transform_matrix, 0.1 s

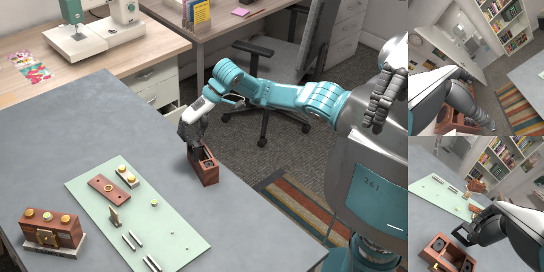R 327 -524 159, 6 -2 -100, 91 -41 7, 9, tips 15 35 125, 23 59 125, 7 58 126. L 437 7 614, 11 0 -99, -99 0 -11, 96, tips 15 12 123, 21 -106 124, 4 -106 125. Base. Camera 1042 165 1048, -56 -50 -66, -67 75 -1
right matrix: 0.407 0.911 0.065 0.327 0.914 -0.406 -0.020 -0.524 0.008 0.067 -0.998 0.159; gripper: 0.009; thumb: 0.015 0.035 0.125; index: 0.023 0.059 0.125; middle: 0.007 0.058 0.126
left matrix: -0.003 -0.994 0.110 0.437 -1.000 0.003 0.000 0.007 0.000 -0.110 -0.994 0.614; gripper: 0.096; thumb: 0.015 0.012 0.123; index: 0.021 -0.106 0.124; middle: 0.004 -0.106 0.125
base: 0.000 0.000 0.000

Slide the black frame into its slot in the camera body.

right matrix: 0.422 0.905 0.052 0.302 0.906 -0.422 -0.020 -0.528 0.004 0.056 -0.998 0.153; gripper: 0.000; thumb: 0.017 0.054 0.117; index: 0.022 0.050 0.122; middle: 0.006 0.048 0.121
left matrix: -0.004 -0.994 0.111 0.437 -1.000 0.004 0.000 0.007 0.000 -0.111 -0.994 0.614
